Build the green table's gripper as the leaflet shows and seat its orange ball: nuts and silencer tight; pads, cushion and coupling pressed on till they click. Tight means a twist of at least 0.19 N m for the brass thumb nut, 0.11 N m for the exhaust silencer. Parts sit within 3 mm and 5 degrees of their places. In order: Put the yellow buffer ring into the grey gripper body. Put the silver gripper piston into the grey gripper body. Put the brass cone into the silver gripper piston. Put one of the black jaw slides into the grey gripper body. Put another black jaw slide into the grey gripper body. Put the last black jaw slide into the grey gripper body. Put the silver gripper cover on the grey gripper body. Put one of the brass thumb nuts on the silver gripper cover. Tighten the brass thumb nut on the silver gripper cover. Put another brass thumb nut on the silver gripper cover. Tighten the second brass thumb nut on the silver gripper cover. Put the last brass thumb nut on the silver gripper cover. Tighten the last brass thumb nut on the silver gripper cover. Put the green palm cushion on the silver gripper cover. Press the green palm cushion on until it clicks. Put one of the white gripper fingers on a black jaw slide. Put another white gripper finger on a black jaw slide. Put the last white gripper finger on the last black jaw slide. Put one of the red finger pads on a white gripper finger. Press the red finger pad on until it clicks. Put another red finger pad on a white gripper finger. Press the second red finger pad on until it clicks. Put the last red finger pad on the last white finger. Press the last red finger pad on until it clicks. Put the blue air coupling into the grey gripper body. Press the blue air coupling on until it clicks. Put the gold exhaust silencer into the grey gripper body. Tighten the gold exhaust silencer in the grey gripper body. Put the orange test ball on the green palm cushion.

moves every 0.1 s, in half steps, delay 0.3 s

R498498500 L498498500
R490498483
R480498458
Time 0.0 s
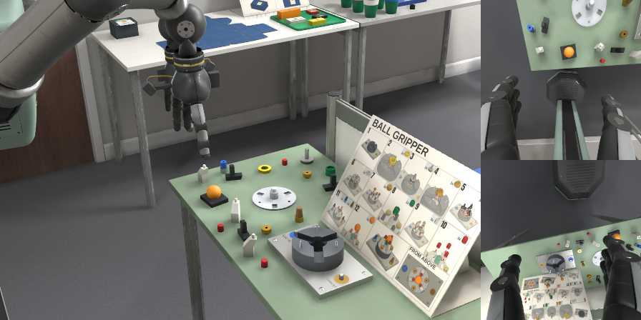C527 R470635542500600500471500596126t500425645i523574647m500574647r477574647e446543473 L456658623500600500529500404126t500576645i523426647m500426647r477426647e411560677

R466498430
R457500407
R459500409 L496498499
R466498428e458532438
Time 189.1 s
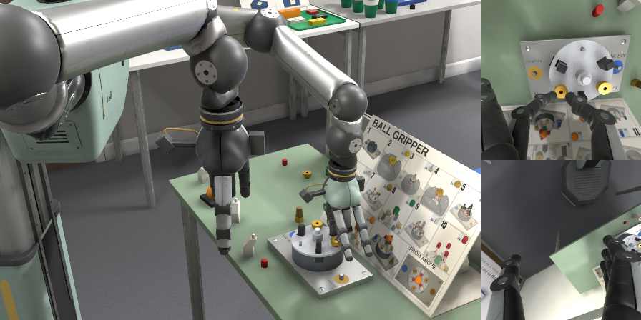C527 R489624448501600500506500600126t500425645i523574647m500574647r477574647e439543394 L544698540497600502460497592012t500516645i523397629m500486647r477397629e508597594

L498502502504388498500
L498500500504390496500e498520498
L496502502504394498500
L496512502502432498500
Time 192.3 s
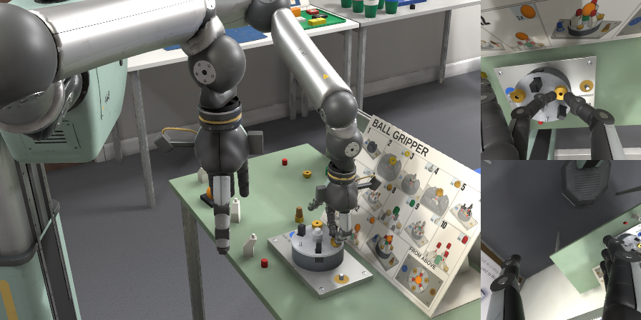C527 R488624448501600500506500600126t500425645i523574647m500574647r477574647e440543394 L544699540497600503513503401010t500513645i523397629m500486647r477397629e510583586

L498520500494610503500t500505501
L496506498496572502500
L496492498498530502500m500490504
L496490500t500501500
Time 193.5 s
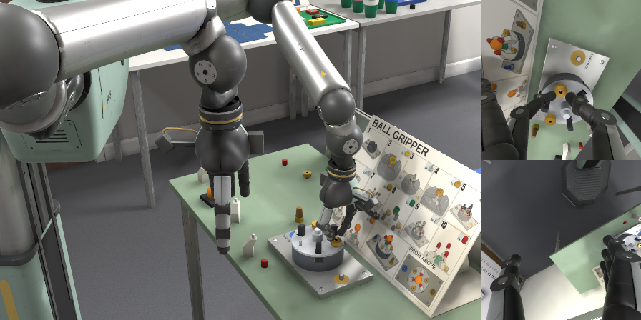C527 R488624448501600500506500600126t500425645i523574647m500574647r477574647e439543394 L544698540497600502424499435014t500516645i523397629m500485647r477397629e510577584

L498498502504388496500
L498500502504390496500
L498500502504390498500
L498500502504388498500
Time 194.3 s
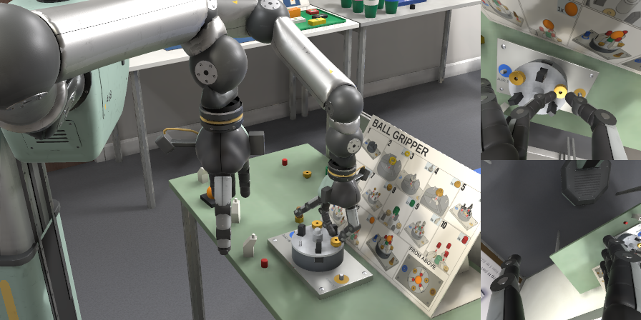C527 R489624448501600500506500600126t500425645i523574647m500574647r477574647e439543394 L544698540497600502571503430013t500516645i523397629m500485647r477397629e509591592

L496500500504390498500e498512498
L498500502506390497500e499506492
L500496502506390495500e501498492
L496498502504388498500e502494496
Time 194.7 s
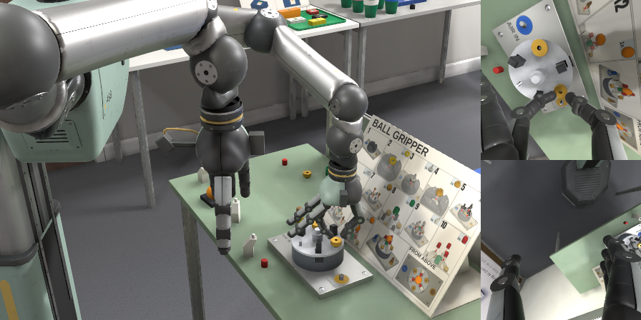C527 R489624448501600500506500600126t500425645i523574647m500574647r477574647e439543394 L544698540497600502600503507013t500516645i523397629m500485647r477397629e508597594

L498498502504388498500e500498496
L498500502504388498500e503498490
L498500500504388498500e503488490
L498498500504390496500e503486494
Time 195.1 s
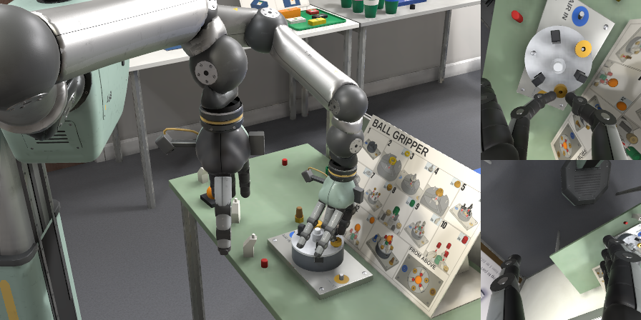C527 R489624448500600500506500600126t500425645i523574647m500574647r477574647e439543394 L544698540496600503561500580013t500516645i523397629m500485647r477397629e508597594

L496498502504390496500e504492496
L496498504504388498500e502502496
L496498502504388498500e501504494
L498500502504390498500e500506496
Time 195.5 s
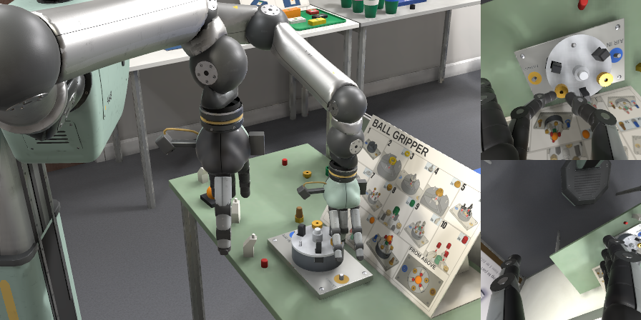C527 R489624448500600500506500600126t500425645i523574647m500574647r477574647e439543394 L545698540497600502480497598013t500516645i523397629m500485647r477397629e509595593

L498500502504390498500e498504500
L498500502504388498500
L498500502504388496500
L496502502504394496500e496524502
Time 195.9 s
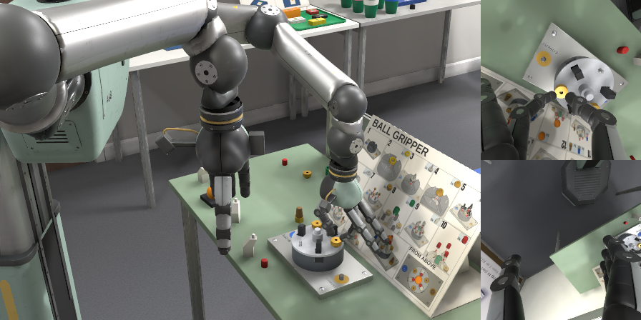C527 R489624448501600500506500600126t500425645i523574647m500574647r477574647e439543394 L544698540496600502413495549013t500516645i523397629m500485647r477397629e509595593

L496512502502432498500
L498524502500482500500
L498520502498538502500
L494514503496586502500
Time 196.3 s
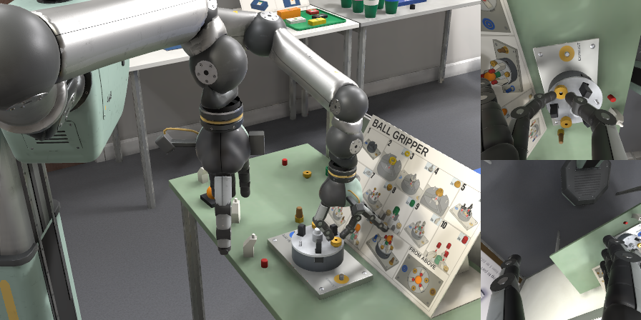C527 R489624448501600500506500600126t500425645i523574647m500574647r477574647e439543394 L544699540497600502404497472013t500516645i523397629m500485647r477397629e508599595

L496514502496610502500e505480487
L496514502496616502500m500501501e506476483
L496514502496614502500t500499501e504478483
L496512504496612502500e503488488
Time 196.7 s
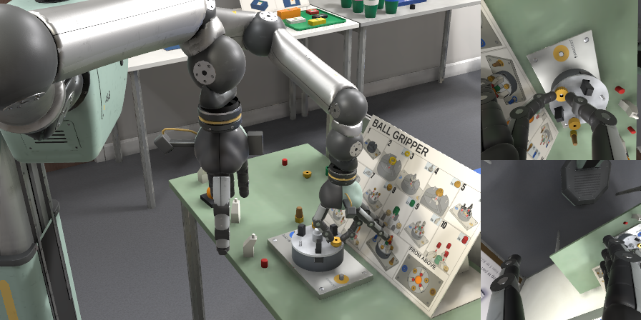C527 R488624448501600500506500600126t500425645i523574647m500574647r477574647e439543394 L545700540497600501401497510013t500516644i523397629m500485646r477397629e508599594

L496512504496614502500e504488483
L498512504496616502500m500504499
L498512504496614502500m500505499
L498512504494614505500
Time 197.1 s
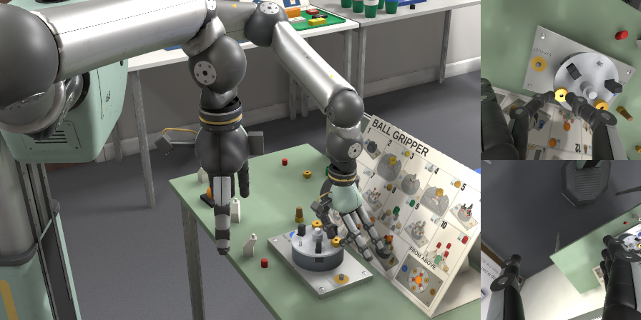C527 R488624448501600500506500600126t500425645i523574647m500574647r477574647e440543394 L544700540496600502442496581015t500516644i523397629m500483648r477397629e509593591

L498512504494614505500m500506498
L498514504494614503500m500507498
L498512502494614503500t500499502m500508498e499500494
L498512502494614503500m500509497e500510500
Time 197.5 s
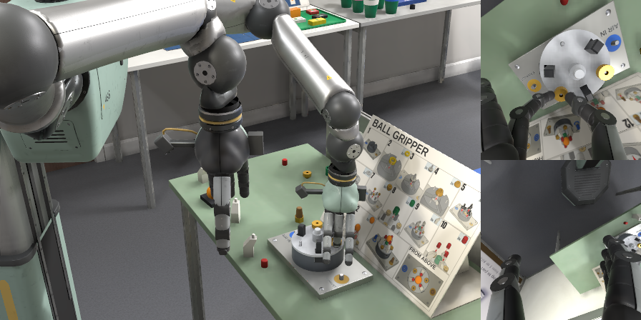C527 R488624448501600500506500600126t500425645i523574647m500574647r477574647e440543394 L544700540496600503524498597015t500516644i523397629m500483648r477397629e510587588

L498514502494614503500m500510497e500508498
L496512502496614504500e499510494
L496508502496614504500t500496499m500512496e500510496
L495508507496614502500t500495498m500513495e500504498
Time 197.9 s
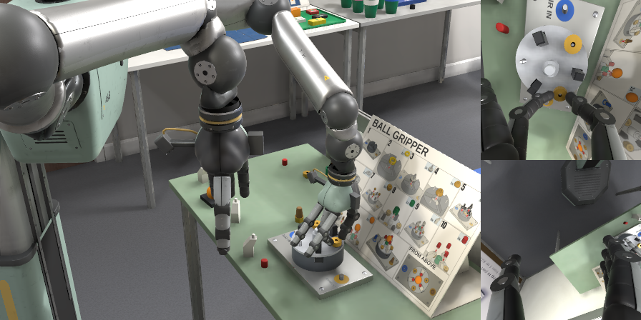C527 R488624448501600500506500600126t500425645i523574647m500574647r477574647e440543394 L545701540497600503589501546019t500517646i523397629m500481648r477397629e510584587

L497504506494614501500e502500500
L501502508496612500500t500494498m500514496e500500498
L501502506496614502500t500493497m500514495e500504496
L503502510496616502500t500493497m500515495e501498494
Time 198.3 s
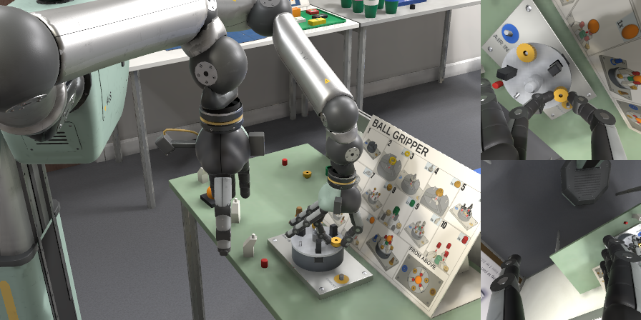C527 R488624448501600500506500600126t500425645i523574647m500574647r477574647e439543394 L544702539497600502593504464019t500519647i523397629m500482647r477397629e510585586

L505502508494616501500t500492497e502498500
L505500506494614501500t500491496m500516494e502506502
L504500504494616503500e498506500
L508502503494614501500t500490496m500516493e499498494
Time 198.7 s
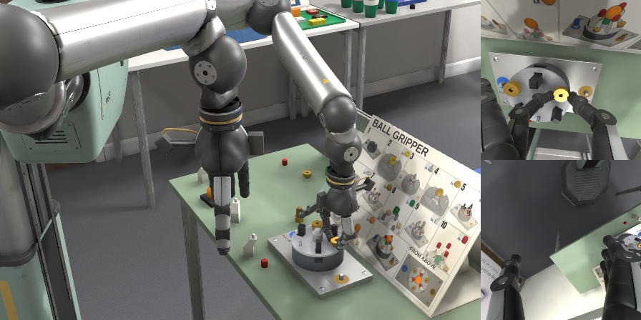C527 R488624448501600500506500600126t500425645i523574647m500574647r477574647e439543394 L543702540496600502535504406019t500519646i523397629m500483648r477397629e510584586

L510504501494614501500m500516493e500488486
L506498499494610503500t500489496m500518493e500478480
L502484502496574502500
L500470502498530500500t500487495m500519492
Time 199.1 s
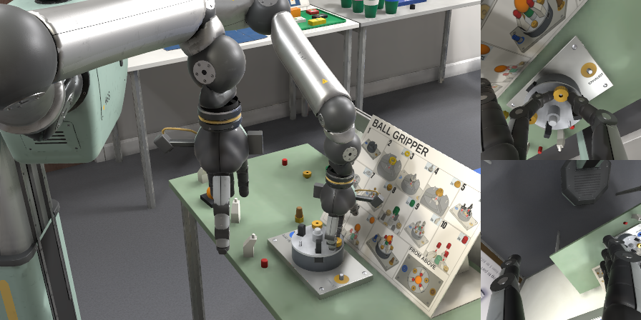C527 R488624449501600500506500600126t500425645i523574647m500574647r477574647e439543394 L544702540497600502453500412019t500519646i523397629m500483648r477397629e510584586

L498472502m500519492
Lt500490496m500514494
Lt500502502m500495503
Lt500505502m500491504
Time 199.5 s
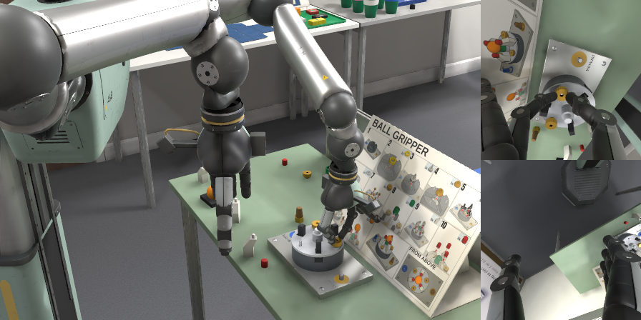C527 R489624448500600500506500600126t500425645i523574647m500574647r477574647e439543394 L545699540497600502420499440003t500513644i523397629m500493644r477397629e510579584

Lm500491504
hold
L498498502500480498500t500502501m500497501
L498498502502436498500
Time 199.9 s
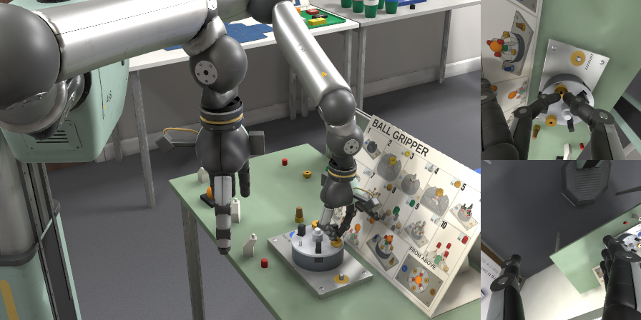C527 R489624448501600500506500600126t500425645i523574647m500574647r477574647e439543394 L544698540497600502420498440005t500513644i523397629m500491645r477397629e510578585

L496500502504402498500
L498500502504390498500
L498500502504390498500
L498498502504392498500
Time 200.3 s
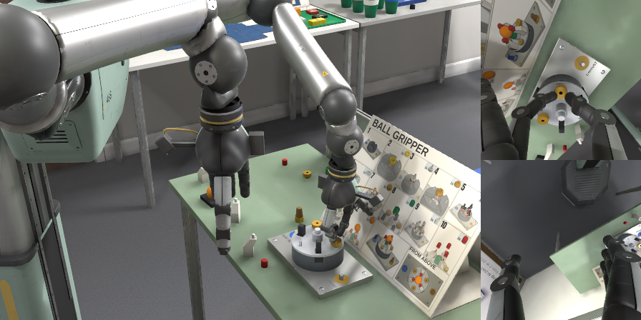C527 R488624448501600500506500600126t500425645i523574647m500574647r477574647e439543394 L544698540497600502443500418011t500516645i523397629m500487647r477397629e510579586

L496498500504390498500
L498498502506390497500
L498500502506392497500
L498500502504390496500
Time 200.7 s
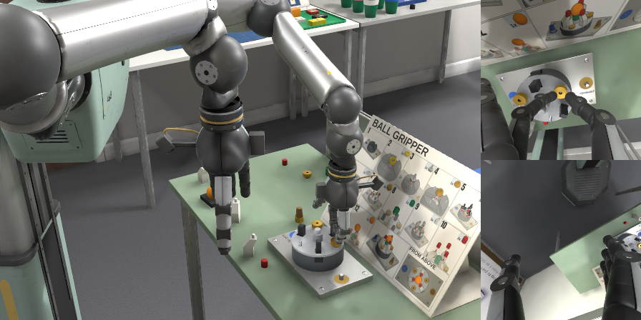C527 R489624448500600500506500600126t500425645i523574647m500574647r477574647e439543394 L544698540497600502524502403012t500516645i523397629m500486647r477397629e510586590

L498498502504390496500
L498498502504392498500
L496500500504390498500e498522496
L496500502504390498500e500508496
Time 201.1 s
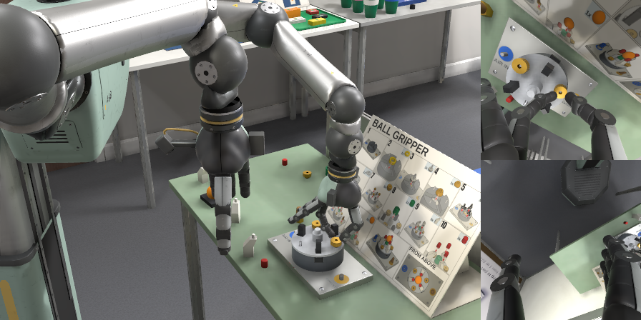C527 R489624448501600500506500600126t500425645i523574647m500574647r477574647e439543394 L544698540497600502588503453012t500516645i523397629m500486647r477397629e509593593

L498498502504390498500e500504496
L500496502504390498500e503500490
L498498502504390498500e501498494
L498498500504390498500e500500496
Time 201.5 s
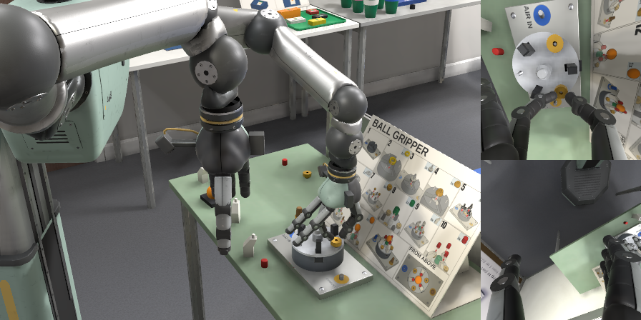C527 R489624448501600500506500600126t500425645i523574647m500574647r477574647e439543394 L544698540497600502594502535012t500516645i523397629m500486647r477397629e508597594

L496500502504390498500e501504494
L498498502504390498500e500504496
L498498502504392498500e500498498
L498498502504390498500e500502498
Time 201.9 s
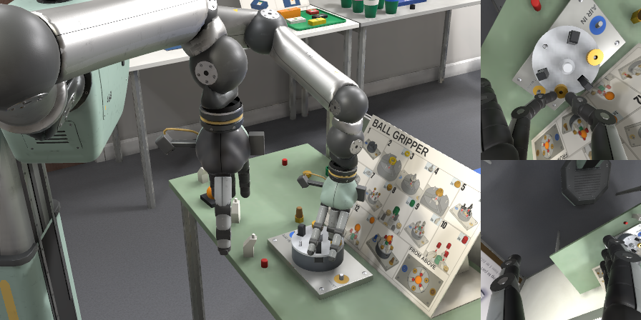C527 R489624448500600500506500600126t500425645i523574647m500574647r477574647e439543394 L544698540496600502536499593012t500516645i523397629m500486647r477397629e508597594

L498498502506390497500e499504494
L498500502506388497500e498504496
L496500500504390496500e502504496
L496500502504390496500
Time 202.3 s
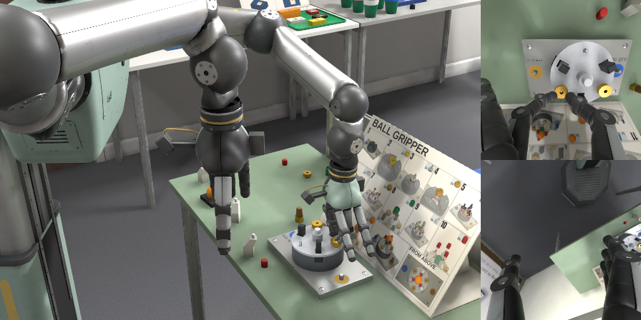C527 R489624448500600500506500600126t500425645i523574647m500574647r477574647e439543394 L545698540496600502455496589012t500516645i523397629m500486647r477397629e508597594

L496506502502412498500
L496520504502454500500
L498524502500508500500
L494520505498564502500m500498501e503494488
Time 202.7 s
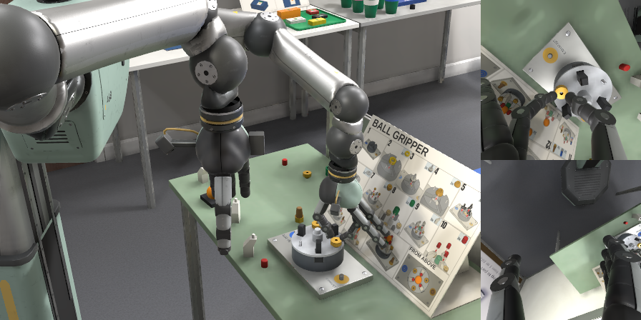C527 R489624448501600500506500600126t500425645i523574647m500574647r477574647e439543394 L544699540497600502404496527012t500516645i523397629m500486647r477397629e508599594

L494520505496598502500m500497502e505484489
L494518505496608504500e503482490
L497518506496608504500m500498502e503484488
L501518508496610502500e503482488
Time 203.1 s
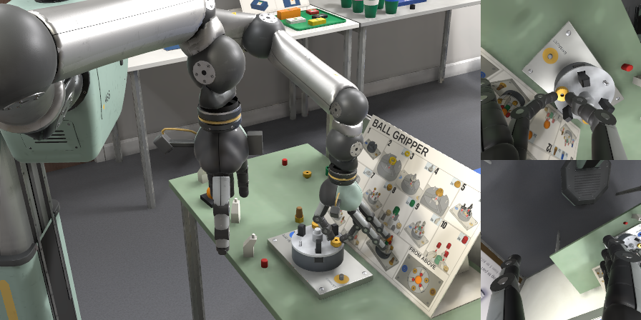C527 R488624448501600500506500600126t500425645i523574647m500574647r477574647e439543394 L545700540497600502411497545010t500515644i523397629m500487645r477397629e508600593

L503518510496610500500e501484492
L507518509496612500500t500504503m500501500e501490490
L511518507494610501500m500502499e503488488
L509518505494610503500t500506504e500478486
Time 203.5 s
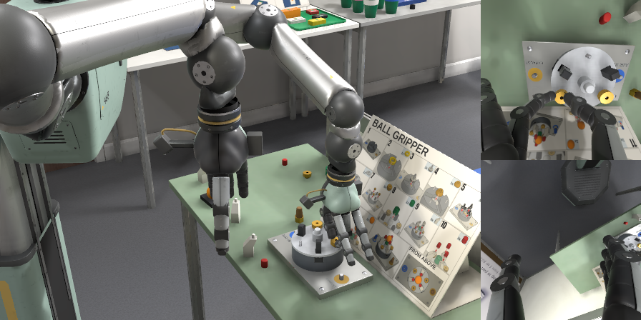C527 R488624448501600500506500600126t500425645i523574647m500574647r477574647e440543394 L543700539495600502472496596011t500513643i523397629m500484647r477397629e509594591

L510518501494610501500m500503499
L508518497492612503500t500508505m500504499
L504518500492612503500t500509505m500505498e503492490
L504518496492612503500t500511506m500506498e500508496
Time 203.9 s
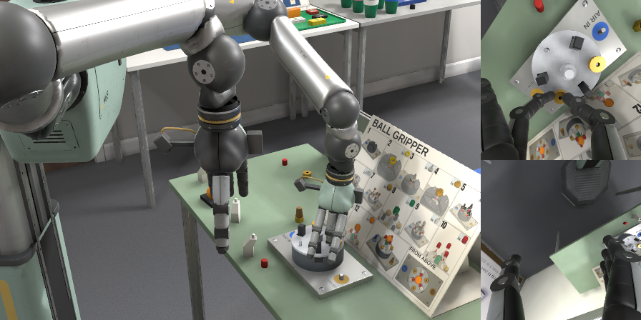C527 R488624449501600500505500600126t500425645i523574647m500574647r477574647e440543394 L543700541496600504550499587011t500511642i523397629m500483648r477397629e510589589

L501518494494612503500t500512506e500514496
L499520492494612505500t500514506m500506498e497512492
L497520494494612505500t500515506m500507498e499512494
L495522494494610505500t500516506e498516498
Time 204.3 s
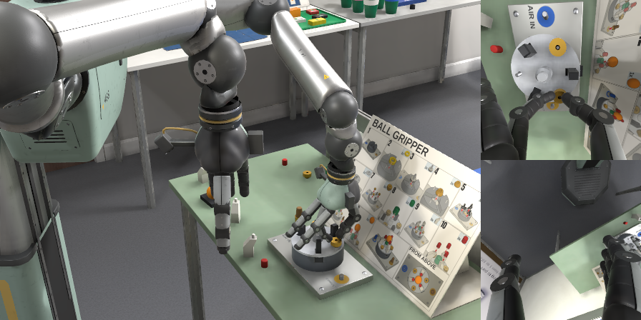C527 R488623449501600500506500600126t500425645i523574647m500574647r477574647e440543394 L544700541497600504597502523009t500510643i523397629m500484647r477397629e510585587

L493522493494610505500t500517506e499514494
L493522495495612507500t500517506m500506499e499512490
L491522495495612507500t500518505e499514492
L487522493495612507500e499514492
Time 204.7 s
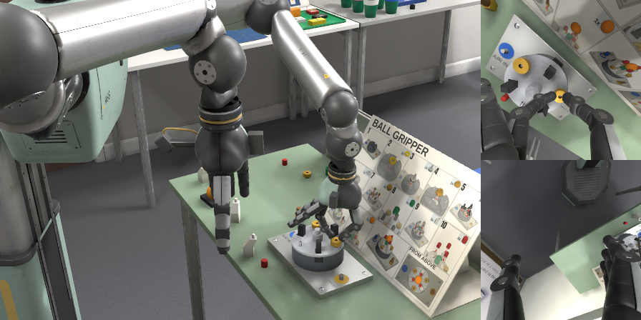C527 R488624449501600500506500600126t500425645i523574647m500574647r477574647e440543394 L545700541498600503583503445009t500512644i523397629m500485646r477397629e510585588

L489520495496612504500t500512502e499520494
L493516495494612503500t500497499m500503502e502520498
L497508494494590503500t500490497e500506498
L499492494496546502500t500488497m500503503e500494498
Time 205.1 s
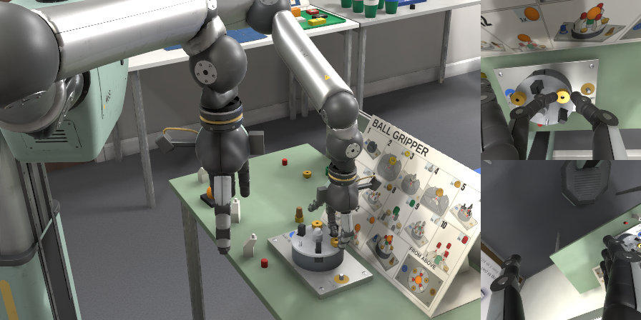C527 R488624449501600500506500600126t500425645i523574647m500574647r477574647e440543394 L545701541497600503516503401021t500527648i523397629m500488644r477397629e510584587

L500478496
L498480498t500493497m500508498
Lt500495498
Lt500498499m500503498
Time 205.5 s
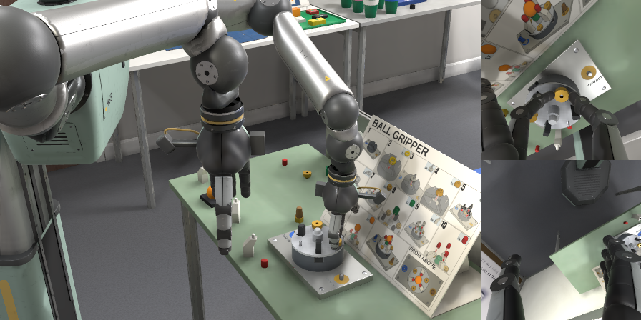C527 R489624448500600500506500600126t500425645i523574647m500574647r477574647e439544394 L545700540497600503466501406020t500521647i523397629m500483649r477397629e510585587

Lm500498499
Lm500496500
hold
L498500502
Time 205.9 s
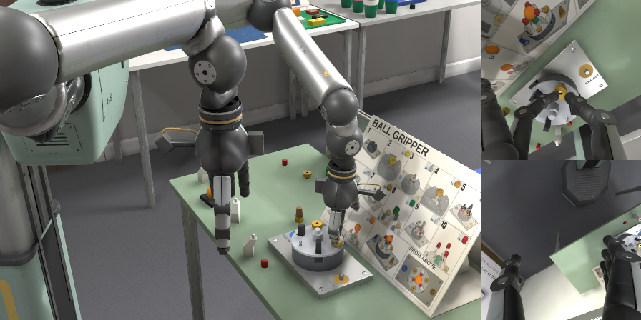C527 R488624448501600500506500600126t500425645i523574647m500574647r477574647e439544394 L544698540497600502465501406008t500515645i523397629m500490646r477397629e510583588

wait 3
Lt500504500m500496500
Lt500507500m500493500
Lt500508500m500492500
hold
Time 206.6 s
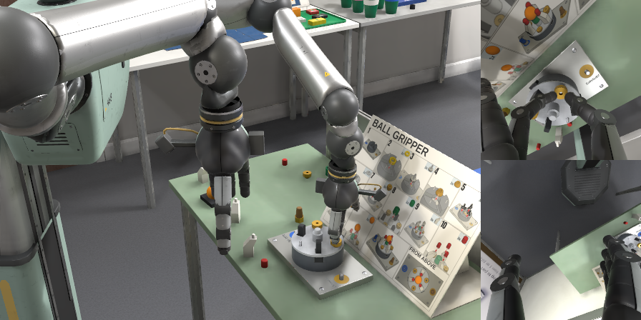C527 R488624448501600500506500600126t500425645i523574647m500574647r477574647e439544394 L544699540497600502465501406011t500515645i523397629m500486647r477397629e510583588

hold
hold
L498502504501500506500
L500510504506500519500
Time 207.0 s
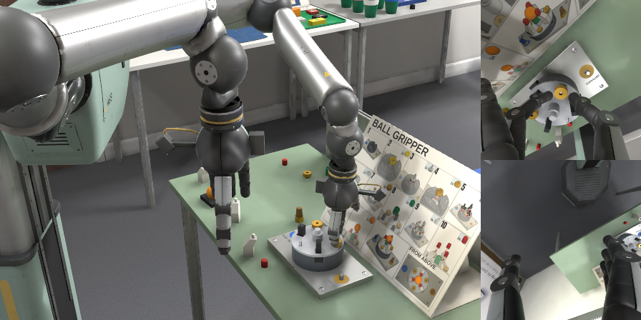C527 R489624448501600500506500600126t500425645i523574647m500574647r477574647e439544394 L544699540497600502465501406026t500522645i523397629m500479647r477397629e510583588

L500514502507500523500
L500512498504500514500
L498508502
hold
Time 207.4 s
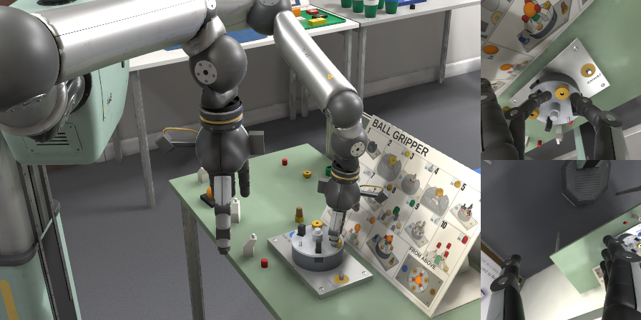C527 R488624449501600500506500600126t500425645i523574647m500574647r477574647e439544394 L544700541490599504465500406028t500524645i523397629m500478647r477397629e510585584

L496500504
hold
hold
hold
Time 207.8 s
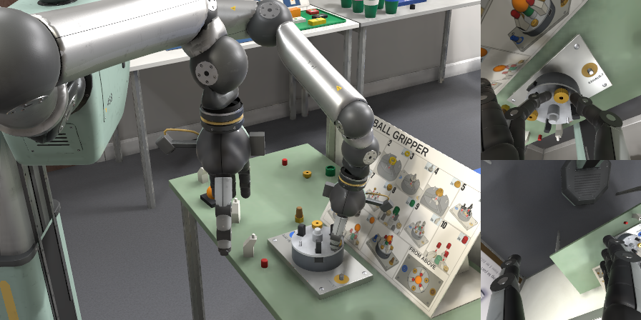C527 R489624448500600500506500600126t500425645i523574647m500574647r477574647e439544394 L545702540484599506465500406028t500524645i523397629m500478647r477397629e509588579

hold
hold
L496496502
hold
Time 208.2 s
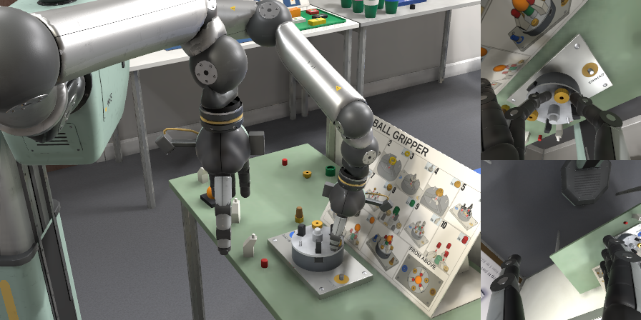C527 R489624448501600500506500600126t500425645i523574647m500574647r477574647e439544394 L545702540484599506465500406028t500524645i523397629m500478647r477397629e509588579

hold
hold
L498500502t500498500m500503500
Lt500496500m500505500
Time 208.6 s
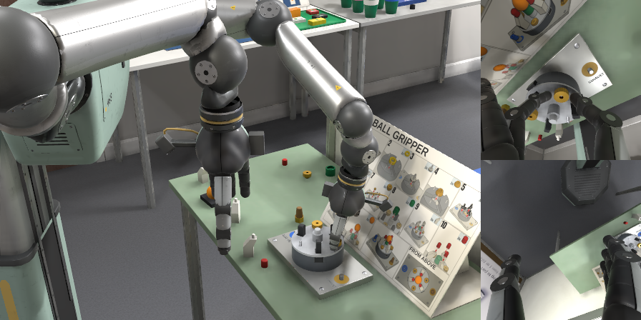C527 R489624448501600500506500600126t500425645i523574647m500574647r477574647e439544394 L544702540484599506465500406028t500524645i523397629m500478647r477397629e510588579

L498500502t500496500m500505500
Lt500501500m500505500
Lt500499500m500502500
Lt500487496i500502502m500519492r500502502
Lt500474489i500505504m500536480r500505504
Lt500467482i500508506m500545469r500508506
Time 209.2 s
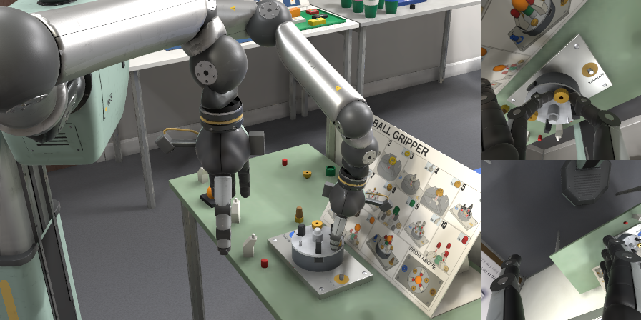C527 R489624448501600500506500600126t500425645i523574647m500574647r477574647e439544394 L544702540484599506465500406023t500522645i523397629m500482647r477397629e509588579

L498498502i500506505m500544470r500506505
L498498502500502500500t500468482i500506505m500545469r500506505
L496498502500510500500i500507505r500507505
L496496504500520500500t500469483r500506504
L496496504500524500500i500505503
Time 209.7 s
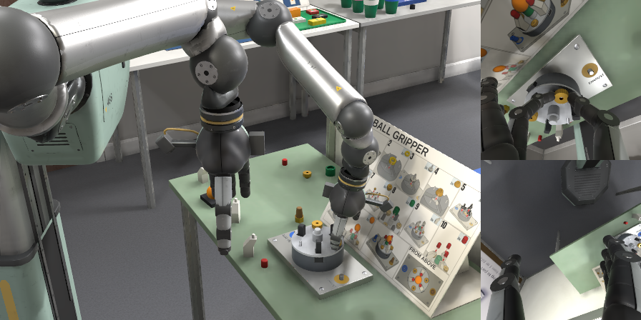C527 R489624448500600500506500600126t500425645i523574647m500574647r477574647e439544394 L545702540484599506465500406018t500519644i523404634m500484646r477404635e509588579

L498498502500524500500i500506503r500504503
L498498502498524500500i500506504r500505503
L498496502498524500500i500506503r500503502
L498498502500524500500i500505502r500500499
